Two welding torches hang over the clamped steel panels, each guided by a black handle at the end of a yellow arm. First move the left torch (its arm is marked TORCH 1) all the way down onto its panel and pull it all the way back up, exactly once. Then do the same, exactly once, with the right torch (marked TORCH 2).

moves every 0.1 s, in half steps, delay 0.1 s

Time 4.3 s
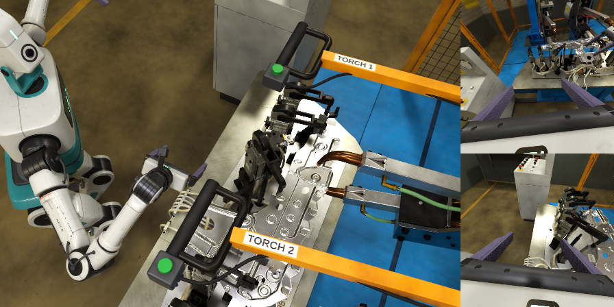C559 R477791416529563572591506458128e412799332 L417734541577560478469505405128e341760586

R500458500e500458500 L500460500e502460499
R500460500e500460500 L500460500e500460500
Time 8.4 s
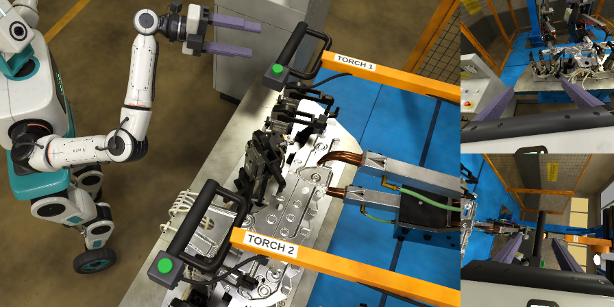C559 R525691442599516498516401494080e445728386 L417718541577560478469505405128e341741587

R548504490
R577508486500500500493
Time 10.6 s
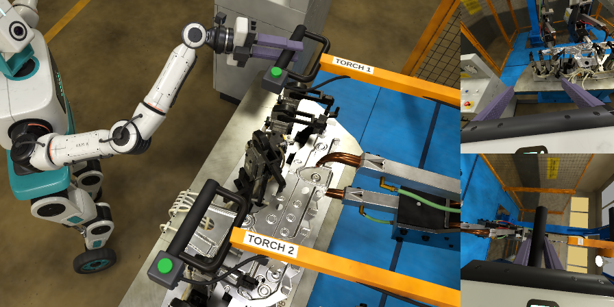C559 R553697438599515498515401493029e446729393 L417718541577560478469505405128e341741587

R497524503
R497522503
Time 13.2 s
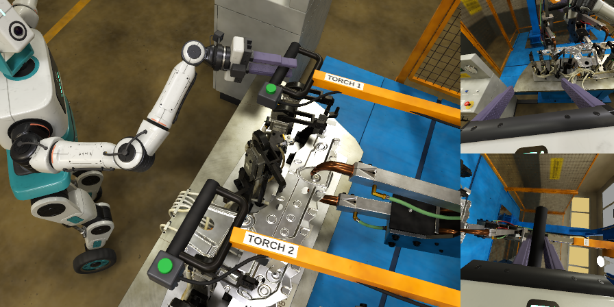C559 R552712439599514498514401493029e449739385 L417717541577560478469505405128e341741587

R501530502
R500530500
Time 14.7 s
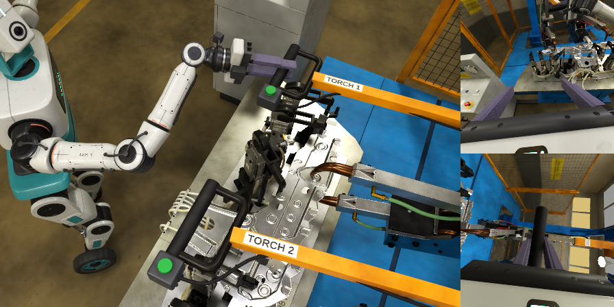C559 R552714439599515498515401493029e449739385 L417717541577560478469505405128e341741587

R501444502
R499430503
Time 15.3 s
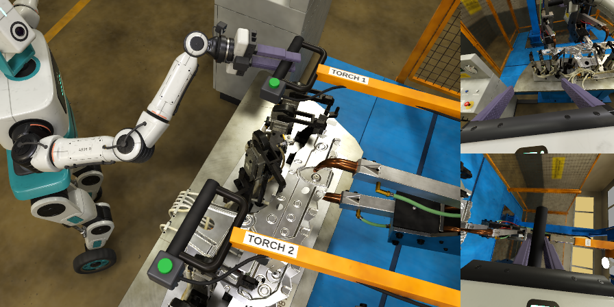C559 R553705438598519498518402492029e448733390 L417717541577560478469505405128e341741587

R489456505
R489470505
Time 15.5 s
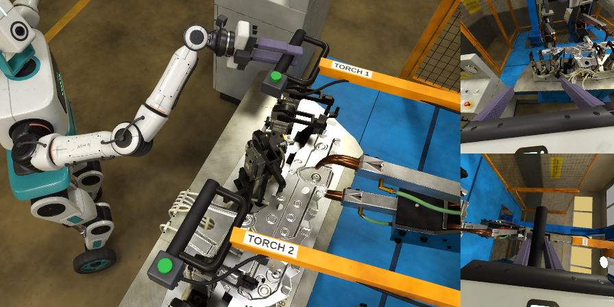C559 R553699438598518498517402492029e447730392 L417718541577560478469505405128e341741587

R491482504
R491488504
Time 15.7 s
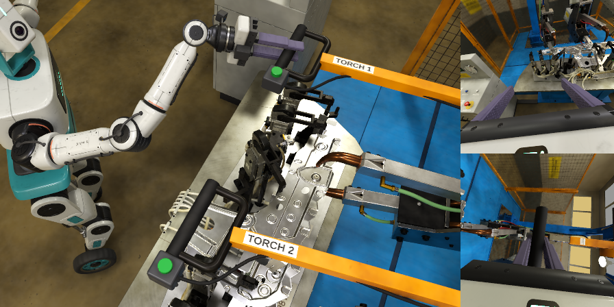C559 R553696438598517498517402492029e446728394 L417718541577560478469505405128e341741587

R493490503
R493488503
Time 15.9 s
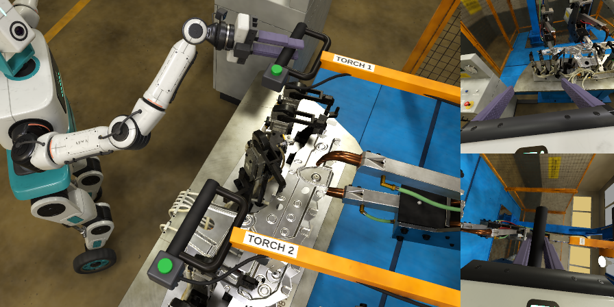C559 R553695439598517498517402492029e446727395 L417718541577560478469505405128e341741587

R493484503
R493482503
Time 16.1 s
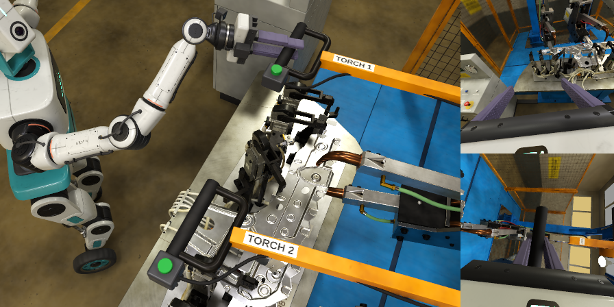C559 R553695439598517498517402492029e446727395 L417718541577560478469505405128e341741587

R493482503
hold
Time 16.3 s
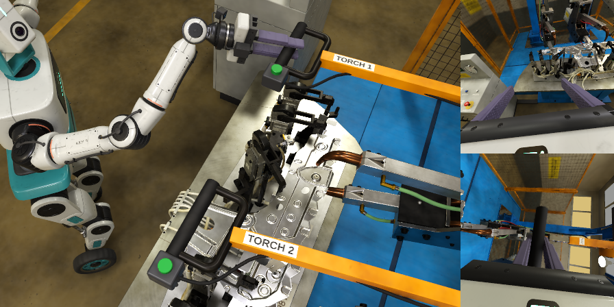C559 R553694439598517498517402492029e445727395 L417718541577560478469505405128e341741587

hold
hold
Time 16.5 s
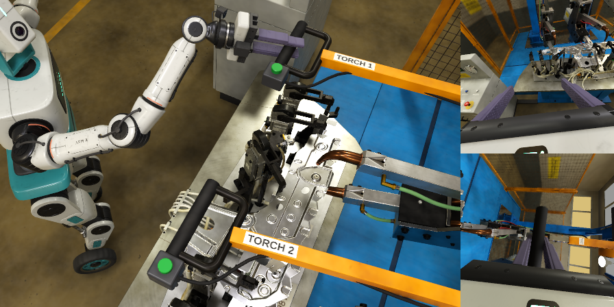C559 R553693439598517498517402492029e445726396 L417718541577560478469505405128e341741587

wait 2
R496496500500500500500
hold
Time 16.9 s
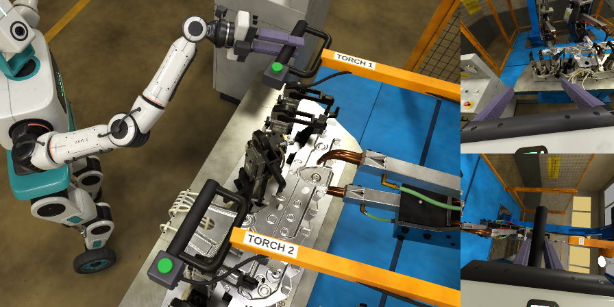C559 R553693439598517498517402492029e445726396 L417718541577560478469505405128e341741587

hold
hold
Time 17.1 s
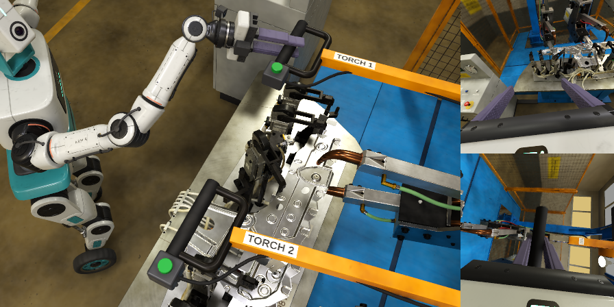C559 R553693439598517498517402492029e445726396 L417718541577560478469505405128e341741587

R496496500500500500540
R496496500500500500540
R496496500500500500540
R496496500500500500540
R496496500500500500540
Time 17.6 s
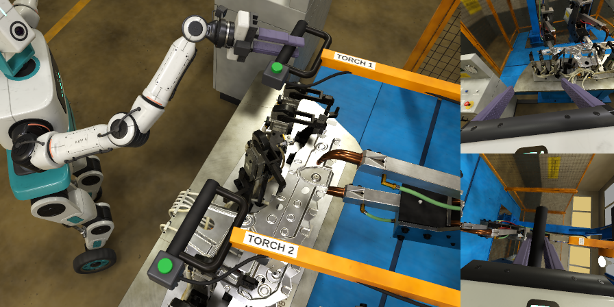C559 R553693439598517498517402492029e445726396 L417718541577560478469505405128e341741587

R500508500501500502532
hold
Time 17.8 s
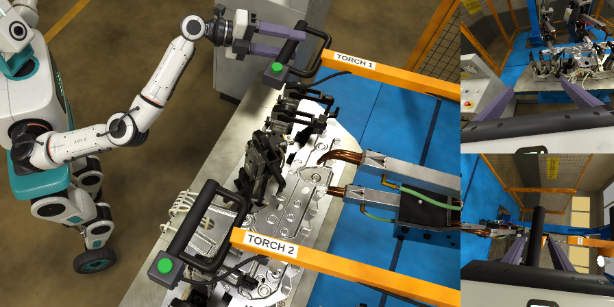C559 R552691439599517498516402492069e445726396 L417717541577560478469505405128e341741587

hold
hold
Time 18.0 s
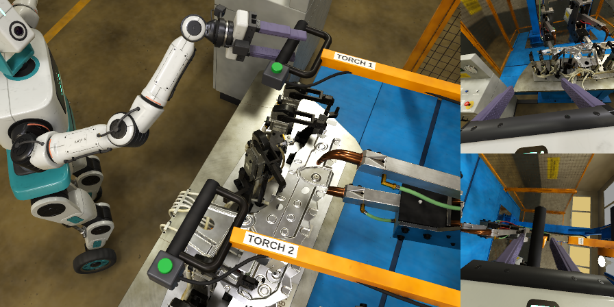C559 R552692439599517498517402492075e445726396 L417718541577560478469505405128e341741587

hold
hold
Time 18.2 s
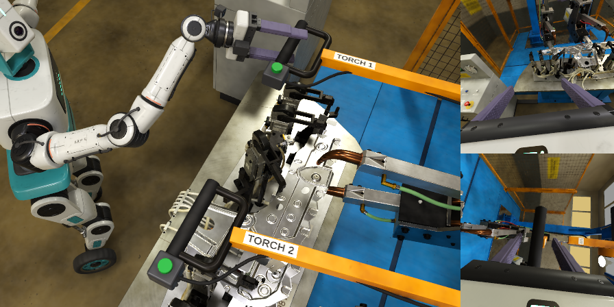C559 R552692439599517498517402492080e445726396 L417718541577560478469505405128e341741587

hold
hold
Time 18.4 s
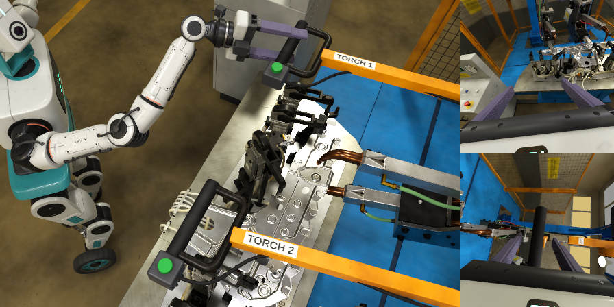C559 R552693439598517498517402492080e445726396 L417718541577560478469505405128e341741587

R495498502497500499500
R488498503497500497500
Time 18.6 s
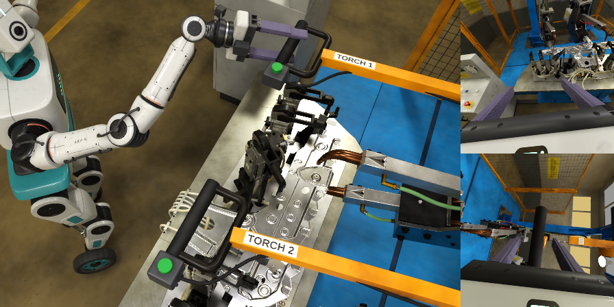C559 R552693439598517498517402492080e445726396 L417718541577560478469505405128e341741587

R471494499
R452492495499500498500
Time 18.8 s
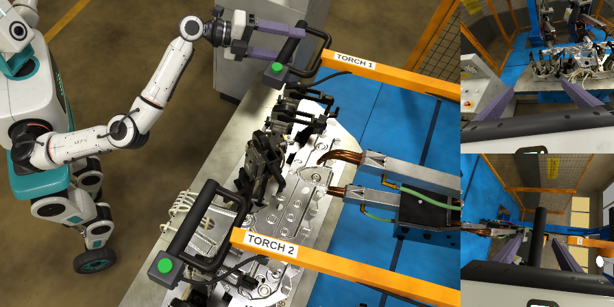C559 R550692439599516498516401493080e445726395 L417718541577560478469505405128e341741587

R428488486
R412490473498502501500
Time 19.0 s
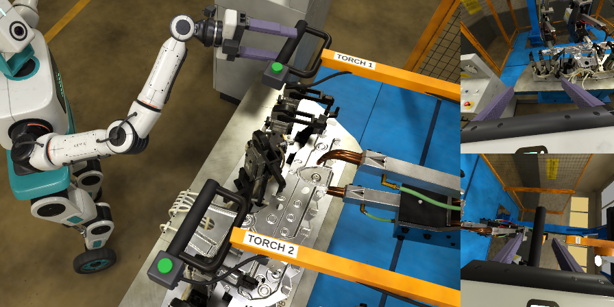C559 R544691438599515498515401493080e445727391 L417718541577560478469505405128e341741587

R408490459498506501500
R411490447497510499500
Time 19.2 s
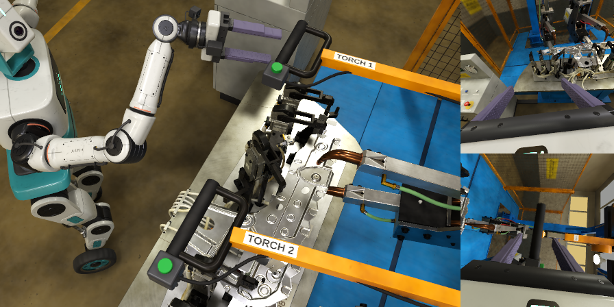C559 R534690435599515497515401494080e444727384 L417718541577560478469505405128e341741587

R418492438499512498500
R421494430499514498500
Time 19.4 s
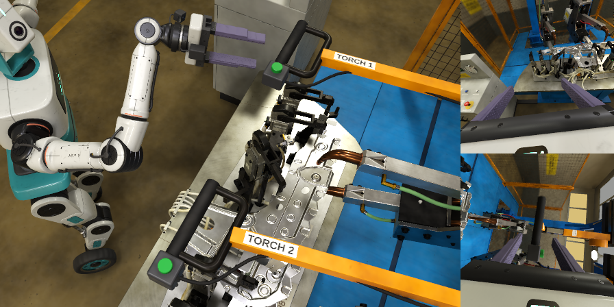C559 R524689429599513493513401494080e443727378 L417718541577560478469505405128e341741587

R427496423497514499500
R432498419497514499500e468492437
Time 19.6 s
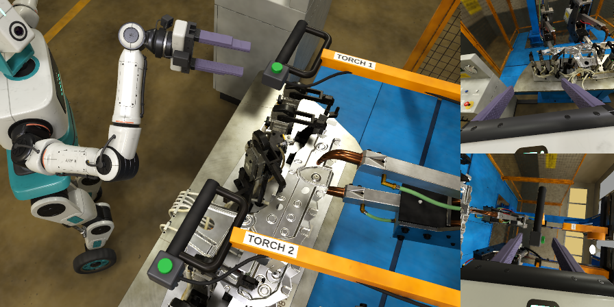C559 R516688421599512488511401494080e441727372 L417718541577560478469505405128e341741587

R436500414497514499500e462494434
R439498411497512499500e458496433
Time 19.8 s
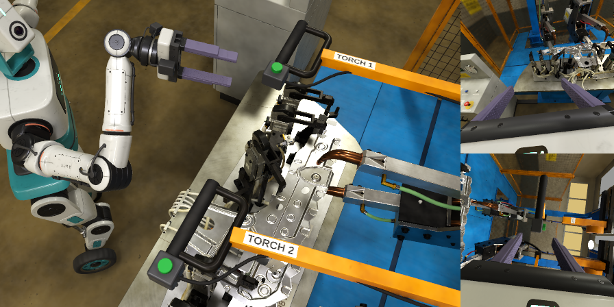C559 R509688412598511483510401495080e438726365 L417718541577560478469505405128e341741587

R445500408497512499500e457502436
R448502407497514499500e461510441
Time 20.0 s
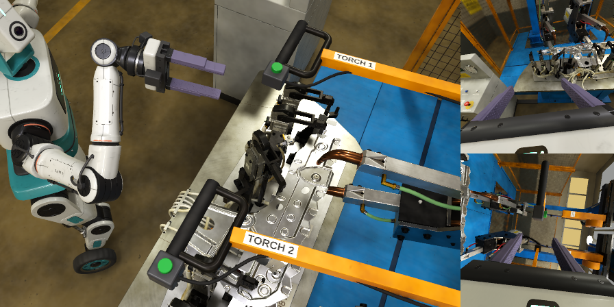C559 R502688402597510479509401495080e433726358 L417718541577560478469505405128e341741587

R453502407497512499500
R456502404497512499500
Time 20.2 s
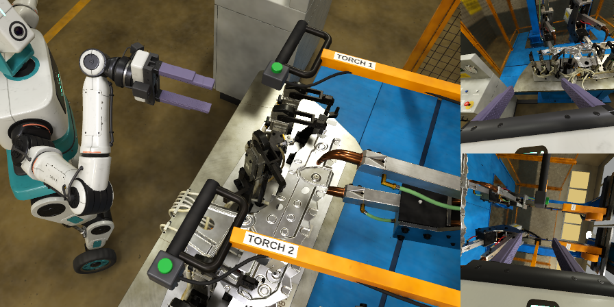C559 R496689392596508474508400496080e429727351 L417717541577560478469505405128e341741587

R458502403497512497500
R459502402498514496500
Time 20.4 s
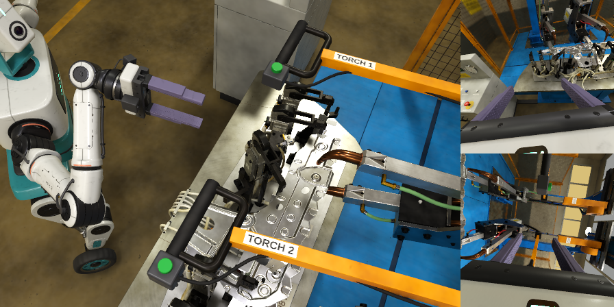C559 R492689381595507470507400497080e425731345 L417718541577560478469505405128e341741587

R461504401499514498500
R464504402497512499500
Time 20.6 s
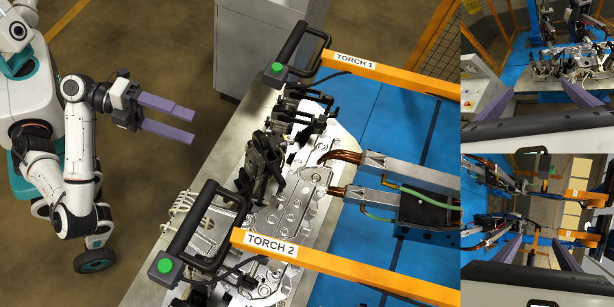C559 R487689370594506465505400497080e420735339 L417718541577560478469505405128e341741587

R467504399497512497500
R469504398497512497500
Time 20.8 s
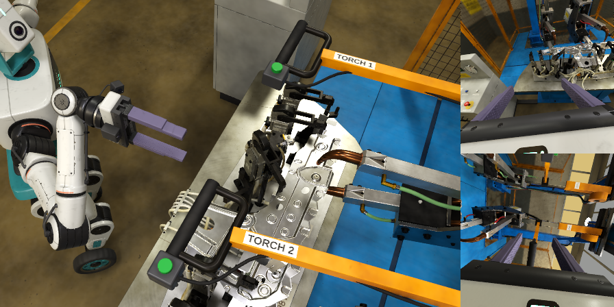C559 R483690359592504462504400498080e416739334 L417718541577560478469505405128e341741587

R473504403498512496500
R477504407498512496500
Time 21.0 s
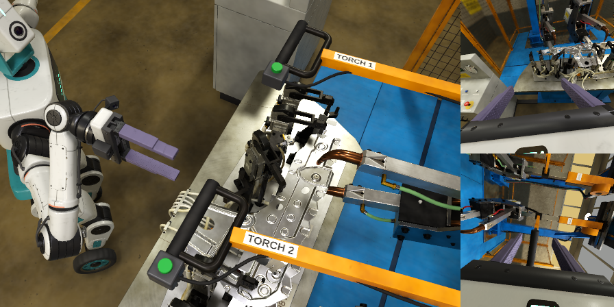C559 R480690348590503457503400499080e411744330 L417718541577560478469505405128e341741587

R484502424497512499500
R489500446497510499500
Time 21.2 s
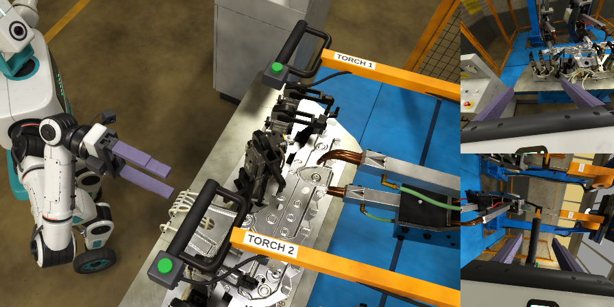C559 R478690338589502453502400500080e407749327 L417718541577560478469505405128e341741587

R494500472499506498500
hold
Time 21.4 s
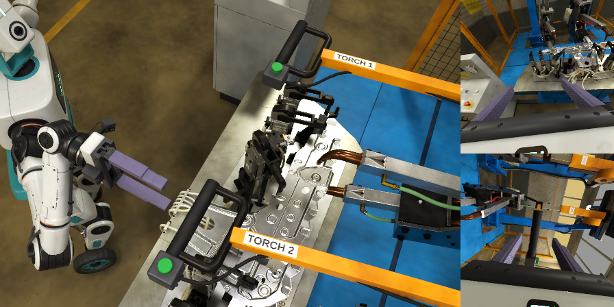C559 R477690333587501451501400501080e405751326 L417718541577560478469505405128e341741587

hold
hold
hold
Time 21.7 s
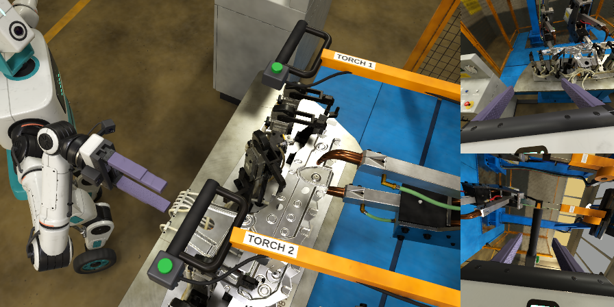C559 R477690333587501450501400500080e404752326 L417718541577560478469505405128e341741587

R523506483
R548512464500500500493
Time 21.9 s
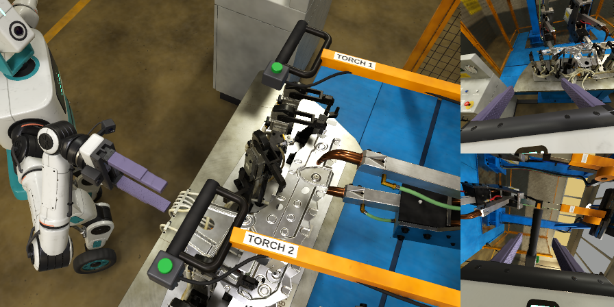C559 R477690333587500450501400501080e404752326 L417718541577560478469505405128e341741587

R562514453
R567510453500500500486
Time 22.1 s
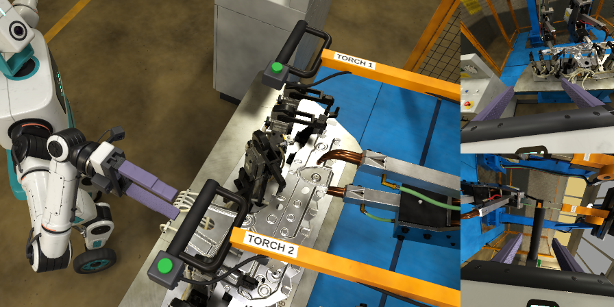C559 R484692328587501450501400500080e403753325 L417718541577560478469505405128e341741587

R559506461
R546502471499500498492
